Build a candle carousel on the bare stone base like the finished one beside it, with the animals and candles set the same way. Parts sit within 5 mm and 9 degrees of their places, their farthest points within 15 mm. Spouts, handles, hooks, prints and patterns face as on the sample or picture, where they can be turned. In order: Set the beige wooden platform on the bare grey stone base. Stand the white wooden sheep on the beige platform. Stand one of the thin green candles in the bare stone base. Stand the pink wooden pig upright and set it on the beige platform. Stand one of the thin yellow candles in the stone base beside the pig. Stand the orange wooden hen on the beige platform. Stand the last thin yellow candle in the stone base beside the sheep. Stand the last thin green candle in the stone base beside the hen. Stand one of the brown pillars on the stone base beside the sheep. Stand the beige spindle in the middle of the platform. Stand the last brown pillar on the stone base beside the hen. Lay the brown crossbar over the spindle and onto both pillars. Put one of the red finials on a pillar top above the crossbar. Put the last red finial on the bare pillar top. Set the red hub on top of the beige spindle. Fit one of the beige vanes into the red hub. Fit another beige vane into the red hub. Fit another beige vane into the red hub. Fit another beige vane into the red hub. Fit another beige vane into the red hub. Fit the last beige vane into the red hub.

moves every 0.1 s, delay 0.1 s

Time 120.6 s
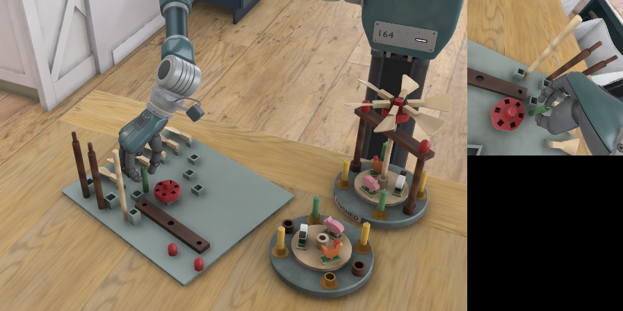C538 R449704493500600501416500446017t515531624i524564625m506564625r490540566l478539560e470625584

Rt500504500i500496500m500496500
Rt500504500i500496500m500496500
Rt500504500i500496500m500496500
Rt500504500i500496500m500496500
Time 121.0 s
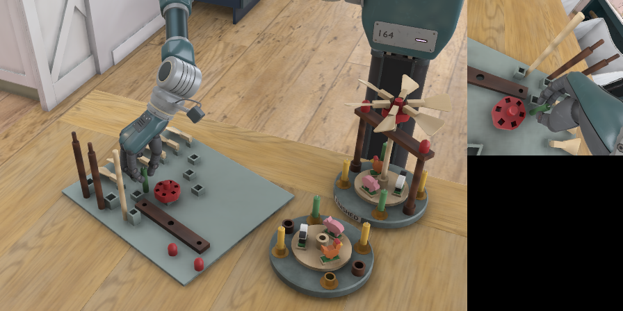C538 R449704493500600501416500446009t515535624i524559625m506559625r490540566l478539560e470625584

R501499501t500499500i500496500m500501500
R502490500500499501500i500495500
R505478498500497501500t500503499i499500500m500499499
R513467493500493500500t501509498i499500499m500496499r500500499l501500499
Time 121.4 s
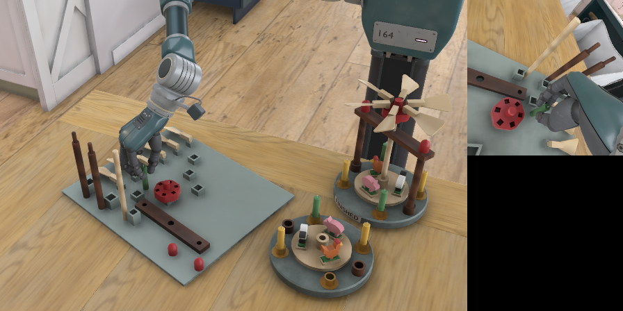C538 R450701493499600501417500445008t515534625i524555626m506559625r490540566l478539560e470625584

R521461487500491500500t501510498i499499499m500495499r500500497l501500497
R529463480500490500500t501507498m500496499
R535469475500490500500t500507498i499496499m500495498r500500497l501500497
R539475472500490500500t500508498r500500497l501500497e498486477
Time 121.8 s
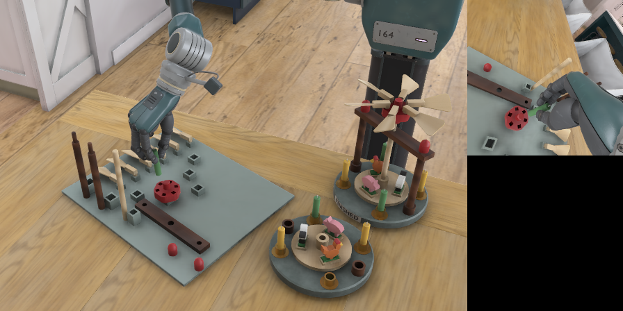C538 R459685486499600500425500434005t515537624i524557625m506558626r490540563l479539557e470623585

R541480471500490500500r500500497
R543484471500490500500r500500497l500500498
R544488470500490499500t501509497m500495498r500501497l500501498
R544491470500490499500l500501498
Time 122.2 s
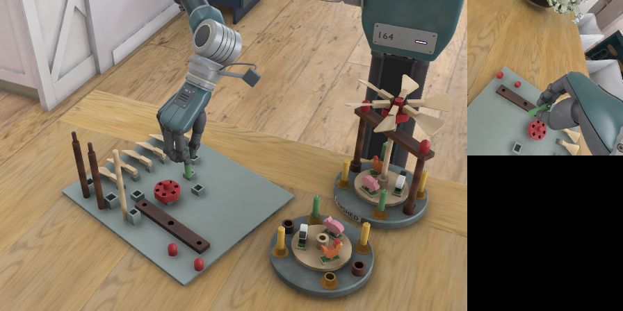C538 R477677473499600500436500423005t515537625i523556625m506558626r490539560l479539554e469617572

R544493469500489499500r500501498e505486463
R545495469500489500500t500509497i500496498m499494497l500501499
R545497469500490500500r500501499l500501499
R544500469500490499500l500501499
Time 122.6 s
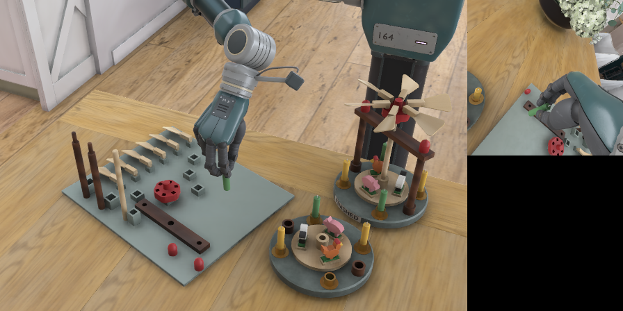C538 R496674459500600501449501414005t515537625i524556625m506558625r490541558l479540552e471612555

R544502469499490499500t500510497i499496499r499501499l500501499
R544505470499490500500r499501499e516495460
R544507469500490500500
R544510469500490500500r500502499
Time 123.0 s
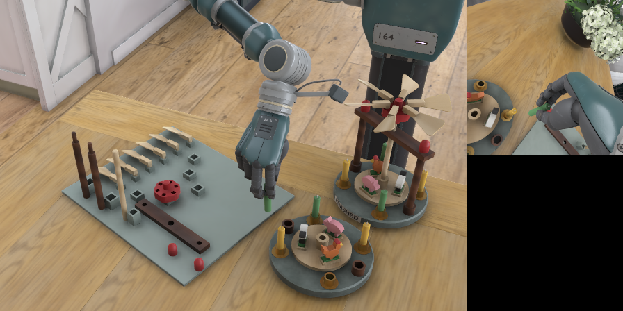C538 R515675445500600501462501407004t515537625i524556625m506558625r490542556l478542551e477610537

R543514470499490499500
R542519472499490499500t500511496m500494497
R538524474500490500500
R530529479500491500500
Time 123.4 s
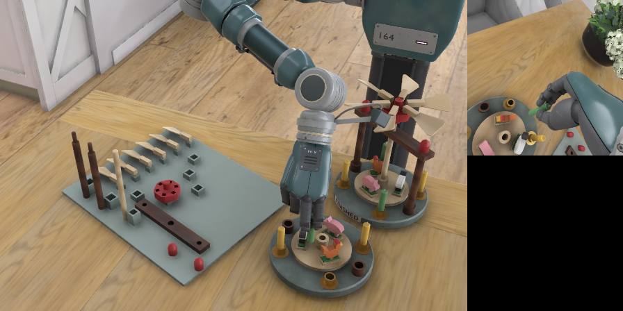C538 R533682432501600501477501403004t515538624i524556625m506558625r490543556l478542551e486613520

R521532486499492500500i499495498m500493497
R511527493499495500500
R505518498499497500500
R502509500
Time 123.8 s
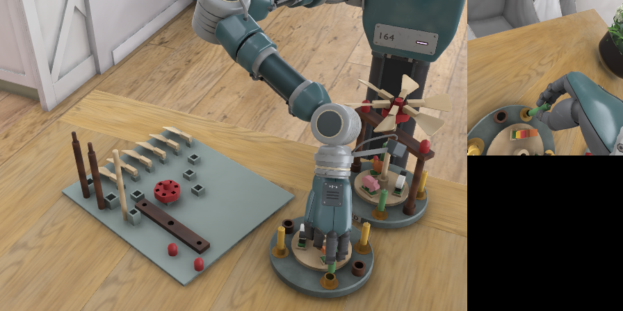C538 R540694426501600501487501401004t515537624i524555625m506558625r490543556l478542551e492620511

R501503501
hold
hold
R501501501499500501500e501496499
R501501501498500502500e501496499
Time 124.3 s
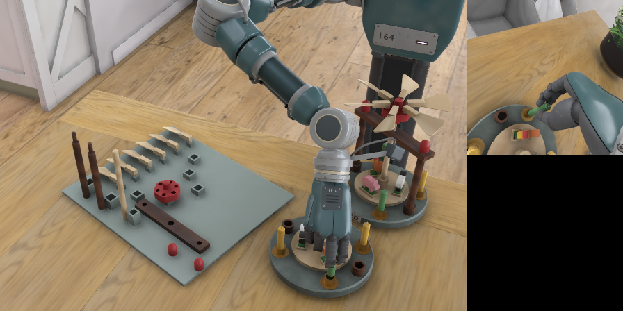C538 R540695426501600501487501401004t515537624i524555625m506558625r490543556l478542551e492621511

R502501501497500502500e500498500
R502502502497500502500
hold
hold
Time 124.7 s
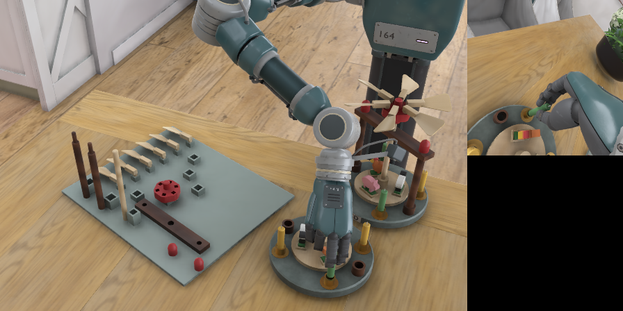C538 R540696426498600497488496401004t515537624i524555625m506558625r490543556l478542551e492621511

hold
R501501500500500501500
R501502500501500501500
R501504500
R501505500
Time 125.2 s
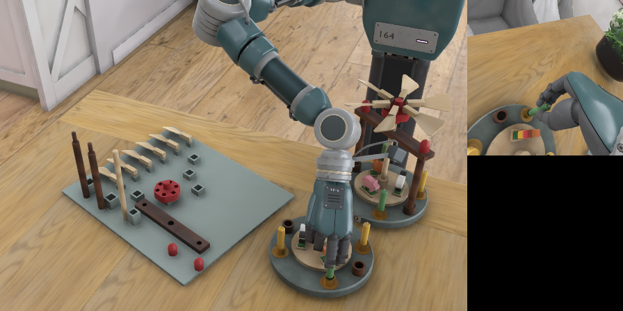C538 R540696426497600498488497401004t515537624i524555625m506558625r490543556l478542551e493621511

R501506500
R501505501
R501504501
hold
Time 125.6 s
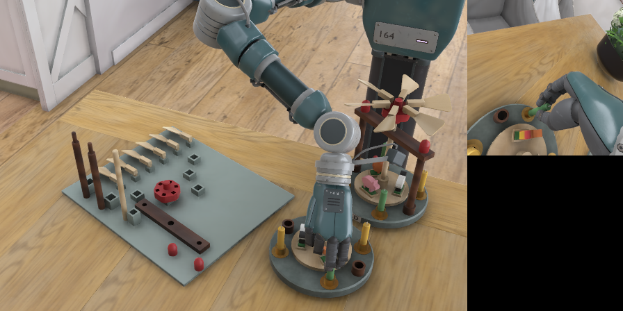C538 R540698426497600498488497401004t515537624i524555625m506558625r490543556l478542551e493622510

hold
hold
R502505501500500501500t501515495i499495498m499491496
R502508501t501516494i498494498m499490496
R502509501499500502500
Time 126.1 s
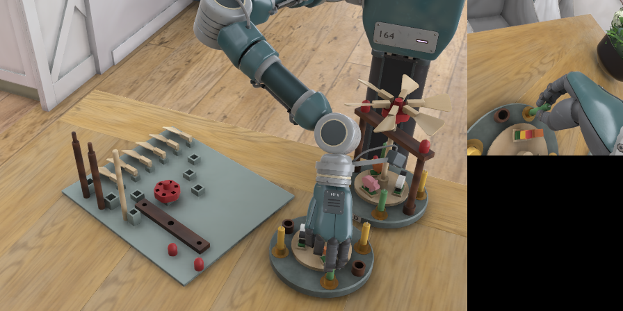C538 R540699426496600498488497401003t515538624i524555625m506557625r490543556l478542551e493622510

R502509501t501516494
hold
hold
R501502500t501512496i499495498m500493497
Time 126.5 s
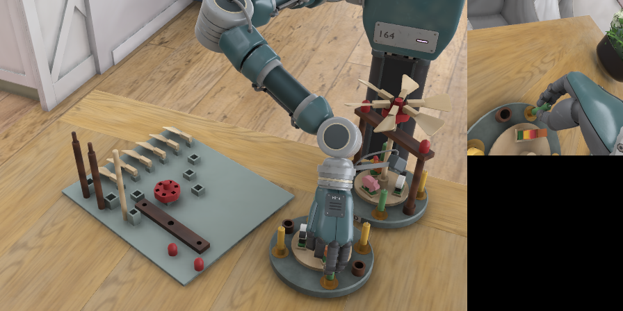C538 R540701426495600496488496401003t515538624i523555625m505557625r490543556l478542551e494624510

R501501500t500504499i500498499m500498499
R501500501t500499500i500501500m500501500
R501499501t500499500i500502500m500501500
Rt500499500i500502500m500502500
Rt500498500i500502500m500502500
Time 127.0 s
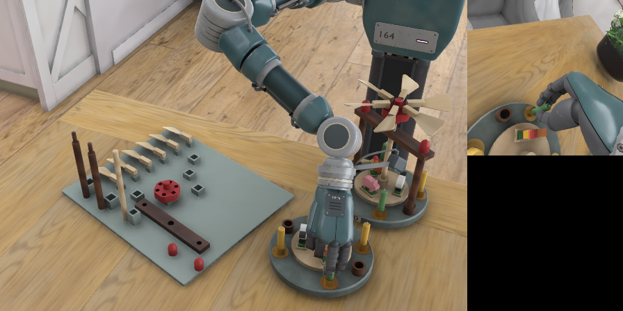C538 R540700426495600497488496401007t515536625i523557625m505559625r490543556l478542551e494624510

Rt500494500i500506500m500506500r500499501l500499501
Ri500507500m500506500r500500503
Ri500505500m501503500r500499504l501498505
R501499500t500498500r500497505l501499504
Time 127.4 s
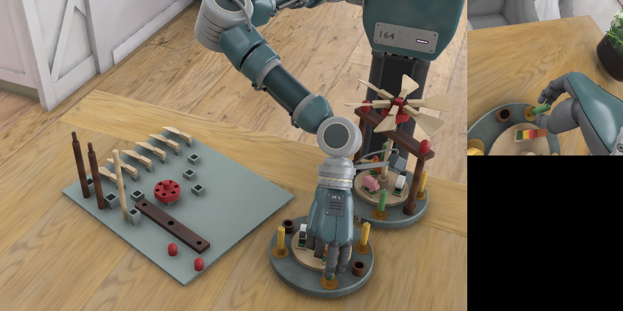C538 R540700426495600497488496401019t515530625i523563625m506565625r490543558l478541552e494624510

R501490501r500498506l501498504
R500479501500501500500t500497500i500502500m500502500l501499503
R495466504500504500500t500496500i500504500m500504500r500501503
R489458508500507500500t500496500r500500502l500500502
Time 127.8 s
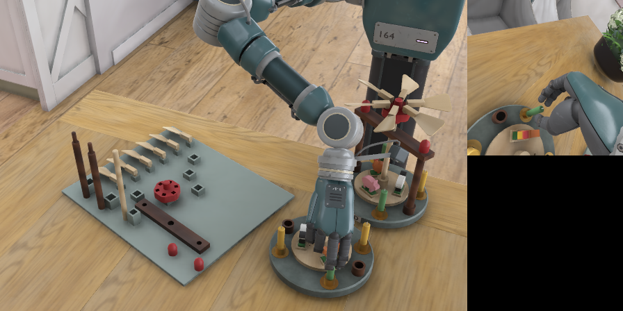C538 R540694426495600497486496401022t515528624i523565625m506566625r490540564l479538558e493621510

R478459513500509500500
R469466517501510500500
R462472520500511500500
R460476522500511500500
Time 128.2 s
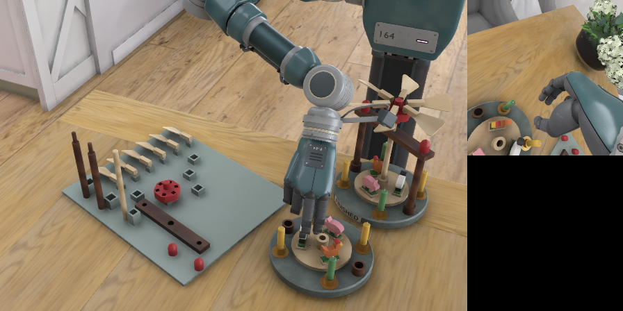C538 R529677432495600497473496404028t515525624i523568625m506569625r490540566l479538559e487612518

R458480523500510500500e483487534
R457483523500510500500
R456485523501511500500
R456487524501511500500
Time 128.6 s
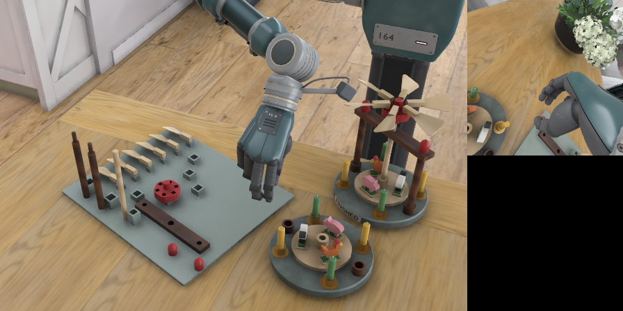C538 R509668442495600498457496410028t515525624i523568625m506569625r490540566l479539559e479607533

R455489523500510500500
R455491524500510500500
R455491524500511500500
R455492524500511500500e493501531
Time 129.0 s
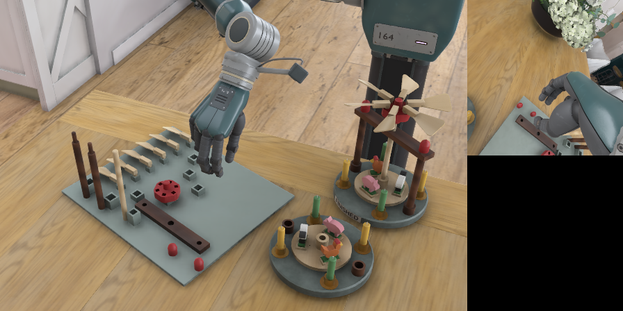C538 R489663453496600498444496417028t515525624i523568625m506569625r490540566l479539559e473608549

R454494524500510501500e494502531
R454494524500510501500e495504529
R455496524500511500500e496507526
R455497524500511500500e497507525
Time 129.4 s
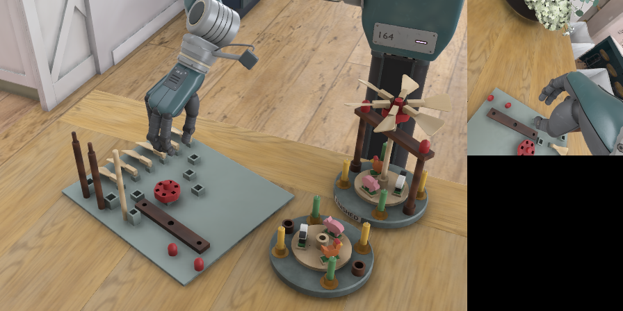C538 R469660463496600499431496427028t515525624i523568625m506569625r490540566l479539559e470609562

R454498524500511500500e498507524
R454498524500511500500e499506520
R454500525500510500500e500504519
R455501524500510500500e500505516
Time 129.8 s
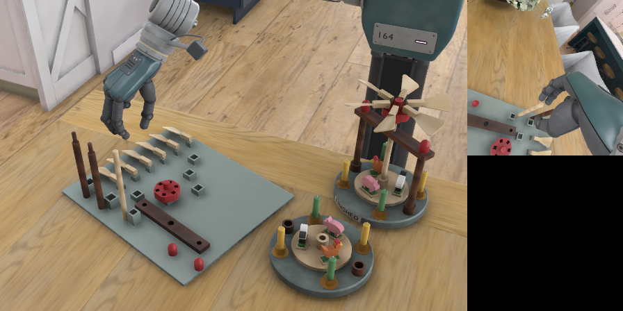C538 R448660474496600500420497440028t515525624i523568625m506569625r490540566l479539559e470613572

R455503524499511501500e500506513
R455506524500511501500
R457509523500510500500
R462512520500509500500
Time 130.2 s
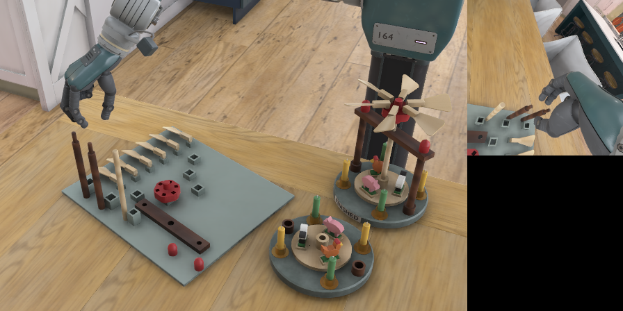C538 R427661485496600500412497453028t515525624i523568625m506569625r490540566l479539559e470615578

R474515514499507501500
R488515508500505501500
R497510503
hold
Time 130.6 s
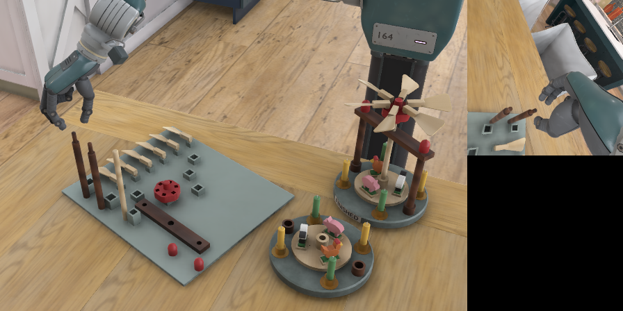C538 R417668490496600500408497462028t515525624i523568625m506569625r490540566l479539559e469617579

hold
hold
hold
R501507500499500500500
R501516499
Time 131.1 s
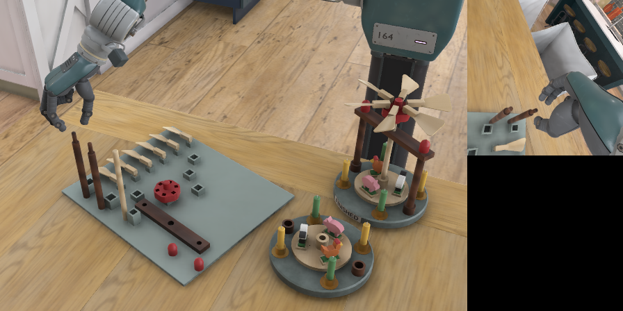C538 R417668490496600500408496462028t515525624i523568625m506569625r490540566l479539559e469618579

R501524499
R501528500
R501530500
R501530500
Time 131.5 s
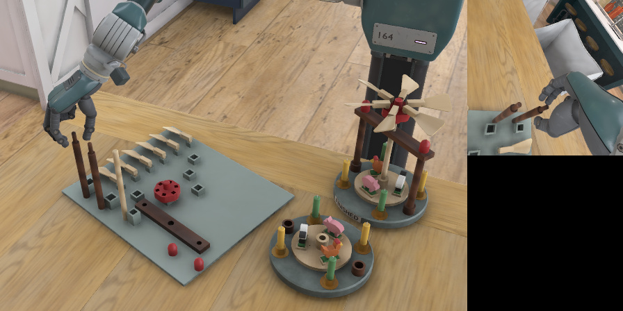C538 R417679489496600500408496462028t515525624i523568625m506569625r490540566l479539559e469620578

R501529500
R502528501t500504500i500498500m500497500e499503493
R502522501t500506500i500496500m500495500e500500496
R502515501t500506500m500495500
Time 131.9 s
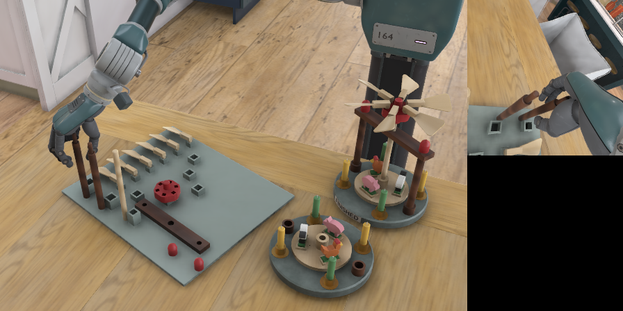C538 R417691490496600500408496461025t515527625i523567625m506567625r490540566l479539559e469622576

R501508500t500505500i500496500m500495500
R501503500t500505500i500496500m500495500
Rt500505500i500496500m500495500
Rt500500499i500496500m500495500
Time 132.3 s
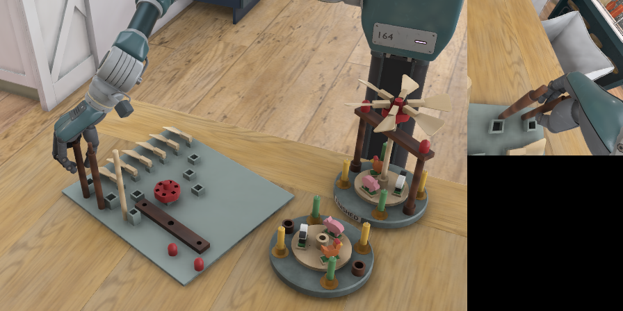C538 R417694489496600500408496461013t515533625i523562625m506560625r490540566l479539559e469622574

Rt500499500i500496500m500495500
Ri500496501m500500499
R501498501i500496500
R502488501i500494500m500502500
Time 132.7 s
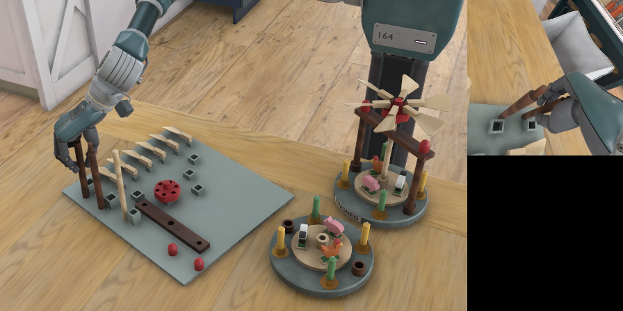C538 R417694489496600500408496461011t515532625i524557626m507558625r490540566l479539559e469622574

R503477501t500503499i500497499m500499500
R507469503500497500500t501508498i499497499m500497499r500500499l500501500
R514467505500494500500r500500497l501501498
R528470509500491500500
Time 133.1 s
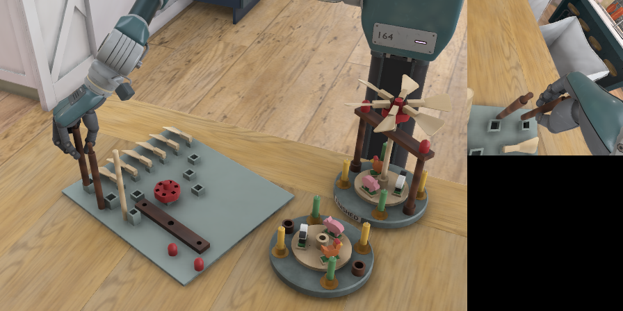C538 R419684490496600499409496459008t515533624i524555626m507558625r490540565l479539559e469621578

R543476512500488500500t501508498i499496498m499497499r500500497l501500497
R551481512500487500500r500500497
R553486509501486500500t501510497i499495498m500496499l500500498
R555490505501486499500t501511497m500496498r500500497l500500498
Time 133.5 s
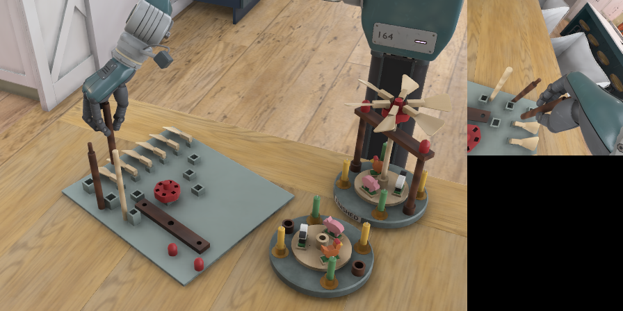C538 R437673494496600498417496444007t515534624i523555625m506557625r490540561l479539556e471622590

R556492502501486499500i499494498l500501498
R556493498500487499500r500501497l500501498
R556495495500487500500m500495498l500501498
R555497492501487500500l500501498
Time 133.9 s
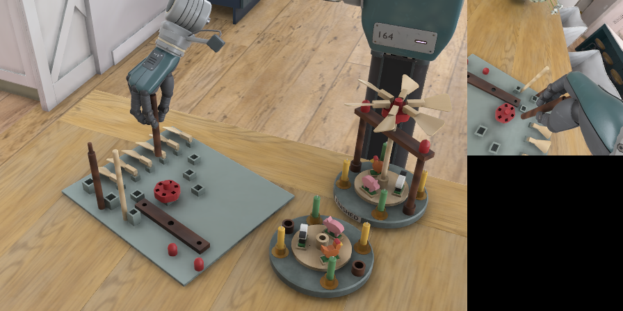C538 R461670494497600498431496428007t515535624i524555625m506557625r490541558l479540553e472624596

R555497488501486499500r499501498
R554499485500486499500e497488482
R553500482500487499500t501509497i499495498m500496498r500501499l500501499
R552500479500487500500t501508498m500497499r500502499
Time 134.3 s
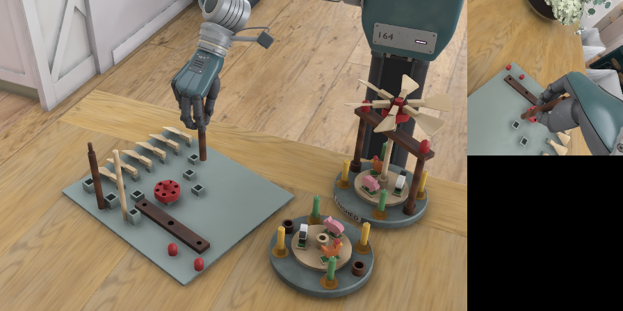C538 R484668488498600498447497415007t515534624i524555625m506557625r490542556l478541551e471621590

R551502476500486500500r500501500
R549503473500486499500t501508498i499496499
R547504471500487499500
R545506468500487500500e504484452
